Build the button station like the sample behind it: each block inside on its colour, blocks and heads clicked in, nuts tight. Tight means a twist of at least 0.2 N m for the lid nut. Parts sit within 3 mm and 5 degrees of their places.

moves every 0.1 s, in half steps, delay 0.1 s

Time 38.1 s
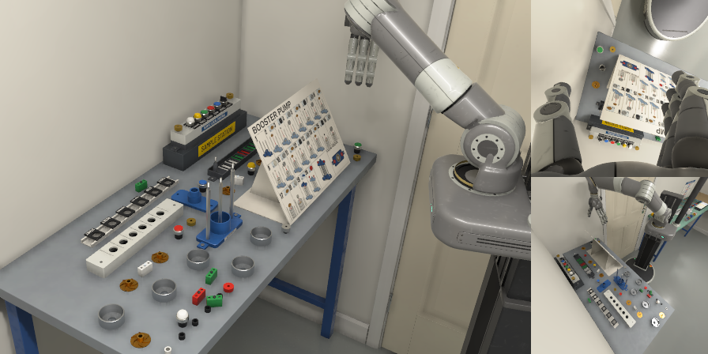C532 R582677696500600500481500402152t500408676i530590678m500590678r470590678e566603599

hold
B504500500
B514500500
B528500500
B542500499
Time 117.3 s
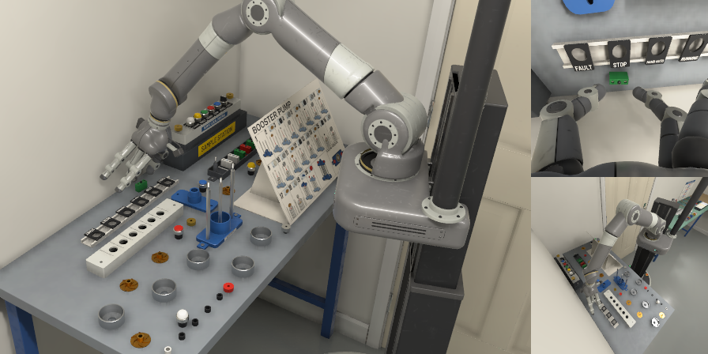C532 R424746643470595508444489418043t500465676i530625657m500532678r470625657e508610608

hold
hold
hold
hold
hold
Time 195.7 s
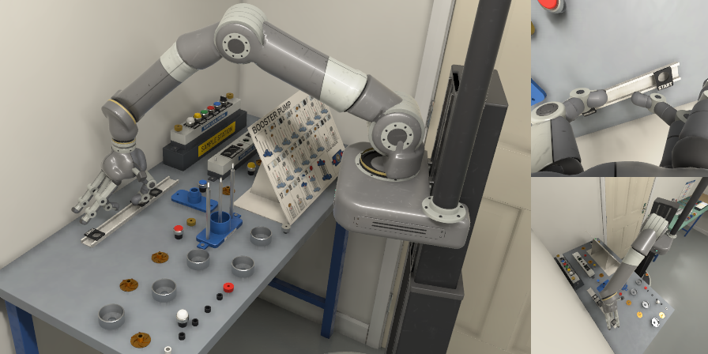C532 R418746596497600497422496437035t500470658i530625657m500528660r470622659e494613573

R435520446499454502500
R447516456499464502500
R462512467499474502500
R475508478499482502500
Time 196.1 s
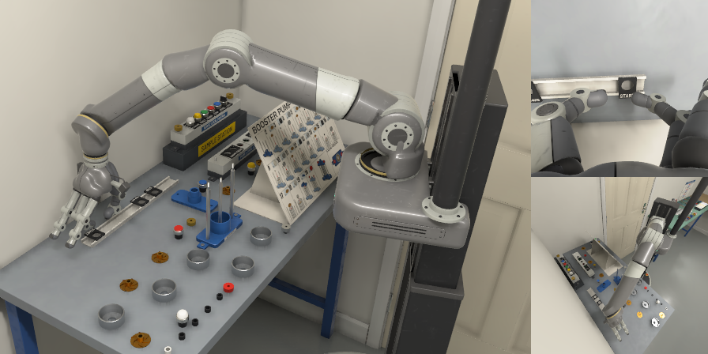C532 R405750585498600496446496416035t500470658i530625657m500528660r470622659e489627571

R487504488499490502500
hold
hold
hold
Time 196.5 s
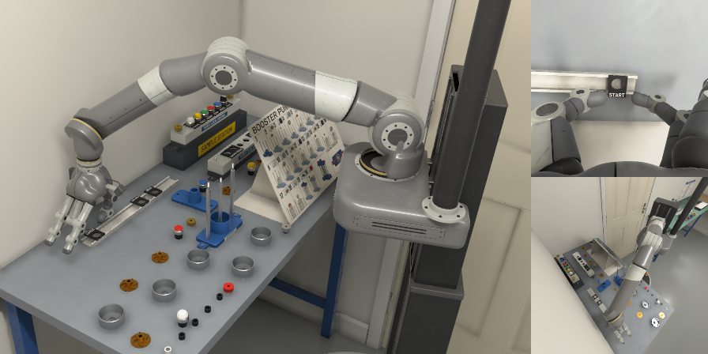C532 R403751583498600496452495412035t500470658i530625657m500528660r470622659e487631570

hold
R499506502
R501514503500502500500
R501522503
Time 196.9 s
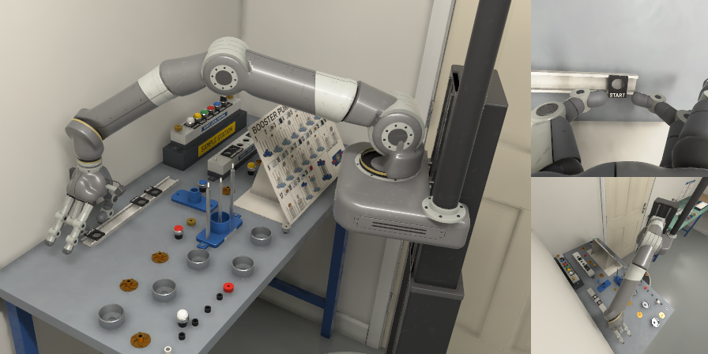C532 R403752583497600496452495412035t500470658i530625657m500528660r470622659e487631571

R499524502
R500520500
R500516500
R500510500
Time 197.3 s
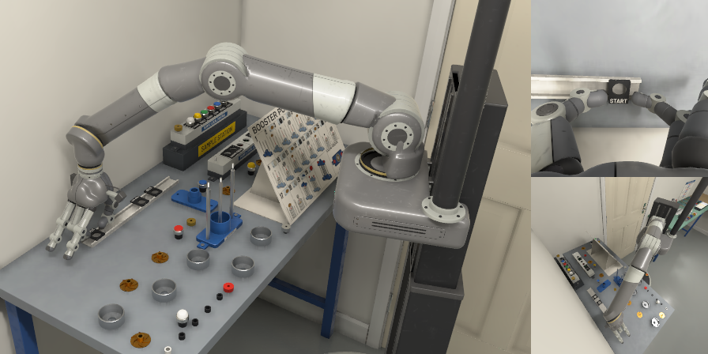C532 R403756583498600496451495413035t500470658i530625657m500528660r470622659e487634571

R500506500
R500502500
hold
hold
Rt500504500m500495500r500503497
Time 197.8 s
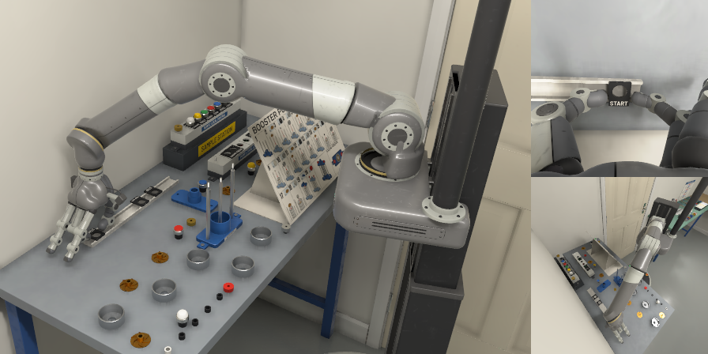C532 R403758583497600496451495413035t500470658i530625657m500528660r470622659e486635571

Rt500505500
Rm500495500
Rt500504500m500494500r500503497
Rt500499500m500498500
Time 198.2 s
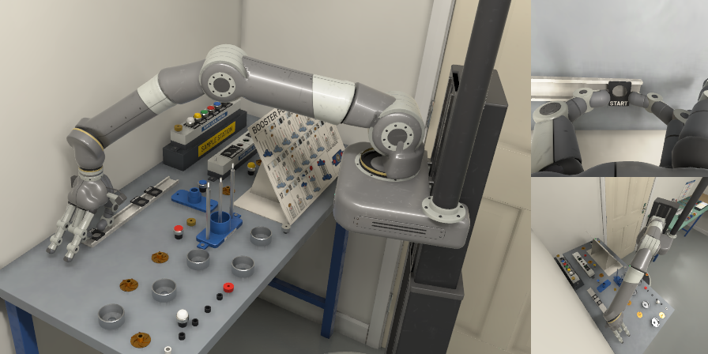C532 R403758583497600496451495413026t500474658i530625657m500523661r470621660e486635571

Rt500500499i500498502m500497498r500502498
Ri500495505r500499500
R500500500t500502499i500494505m500496498r500499501
R500494500i500495504r500499501
R502478501i500496503
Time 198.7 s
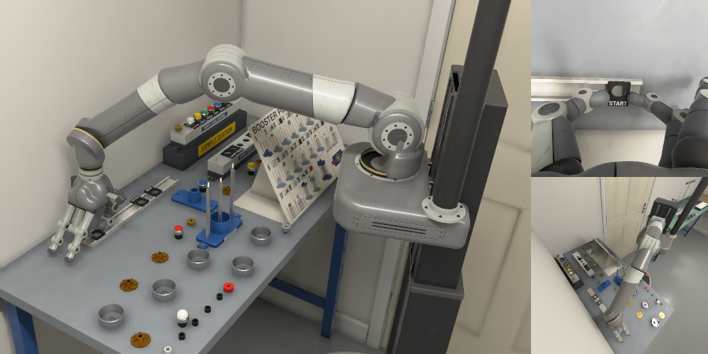C532 R403758583497600496451495413026t500473658i530621661m500522660r470617664e486635571

R505464504500504500500i500495504r500499500
R527458521500520500500i500495504e514448494
R550460541500538500500
R574466559500556500500r500495503
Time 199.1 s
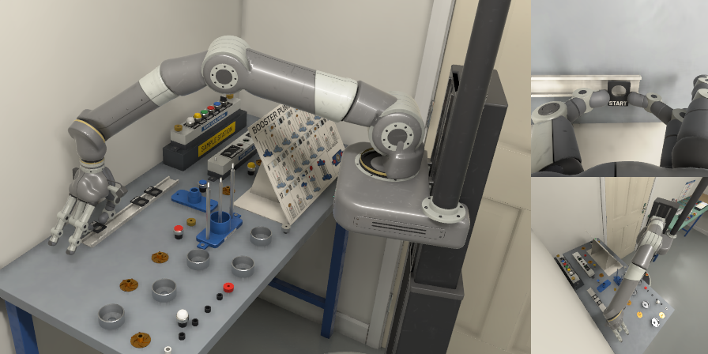C532 R405751585497600496446495416026t500473658i530615665m500522660r470616664e488628570

R589470572500568500500
R593472577499574497500
R593472579499574497500
R592474581501574498500
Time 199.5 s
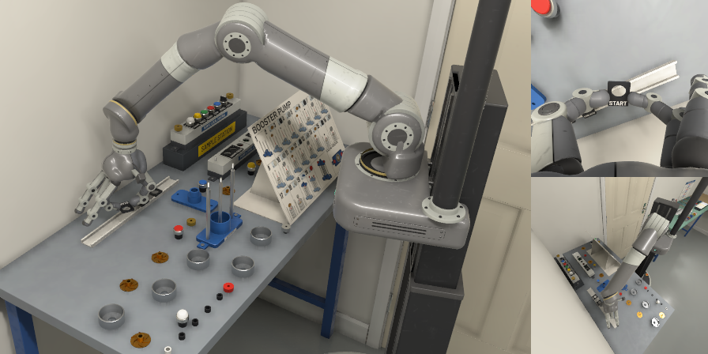C532 R423744600495600498413494452026t500473658i530613666m500522660r470612667e496611572

R592472583501574498500e529454503
R589472584500574500500e526462504
R585472585501574498500
R582474588499574497500
